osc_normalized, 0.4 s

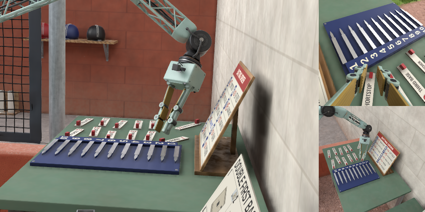R 908 -261 69, -33 -41 -85, -79 62 0, 30. Camera 1005 -2039 489, -6 98 -19, 100 7 4

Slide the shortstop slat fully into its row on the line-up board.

[0.006, 0.005, -0.093, 0.000, 0.000, 0.000, 0.66]
